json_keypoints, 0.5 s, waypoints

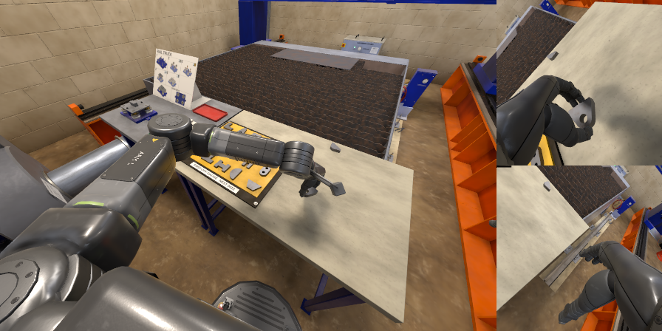R 333 -401 1062, 0 0 -100, 100 0 0, 96, tips 15 -12 123, 21 106 124, 4 106 125, -13 107 122, -28 104 102. L 457 -47 928, 0 0 -100, -87 48 0, 42, tips 15 -17 125, 23 -74 125, 6 -74 125, -10 -43 55, -22 -42 50. Base. Head 20 45. Camera 84 25 1392, 64 24 -73, 34 -94 -1
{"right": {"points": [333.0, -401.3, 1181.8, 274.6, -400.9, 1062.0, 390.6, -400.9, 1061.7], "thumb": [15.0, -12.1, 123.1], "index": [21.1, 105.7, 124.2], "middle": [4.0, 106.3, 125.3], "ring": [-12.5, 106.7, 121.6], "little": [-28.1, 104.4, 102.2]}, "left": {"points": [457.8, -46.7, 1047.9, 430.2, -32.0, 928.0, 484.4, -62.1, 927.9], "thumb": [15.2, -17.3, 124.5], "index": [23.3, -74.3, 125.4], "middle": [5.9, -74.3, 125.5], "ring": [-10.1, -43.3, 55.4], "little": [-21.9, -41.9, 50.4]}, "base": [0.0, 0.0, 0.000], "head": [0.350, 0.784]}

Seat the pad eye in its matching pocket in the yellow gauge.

{"right": {"points": [332.7, -401.2, 1181.7, 274.4, -400.9, 1061.8, 390.4, -400.9, 1061.6], "thumb": [14.9, -12.0, 123.1]}, "left": {"points": [487.3, 132.1, 1048.2, 463.2, 130.1, 928.3, 510.6, 134.2, 928.2], "thumb": [16.1, -33.1, 121.6], "index": [22.8, -65.8, 124.5], "middle": [5.7, -65.8, 123.3], "ring": [-10.4, -42.8, 55.4], "little": [-21.5, -41.9, 50.4]}}
